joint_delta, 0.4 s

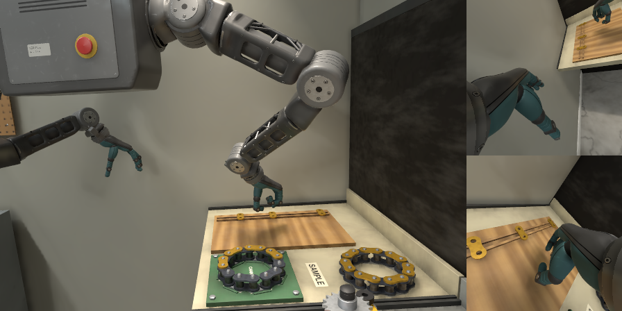R joints -16 66 -43 117 -6 -72 122, 292 -398 80, 3 0 -100, 61 -79 1, 19, tips 17 24 106, 17 71 108, 6 44 74, -10 40 66. L joints -17 21 -17 130 27 -71 -17, 352 121 209, -1 -1 -100, -71 71 0, 96, tips 15 12 123, 21 -106 124, 4 -106 125, -13 -107 122. Torso joints 609. Base. Camera -713 -439 456, 97 14 -18, 14 -99 -5

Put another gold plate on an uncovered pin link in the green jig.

R652320564342599340462499t500500500i500500500m500500500r500500499 L499500500500500501500500t500500500i500500500m500500500r500500500 B500500500
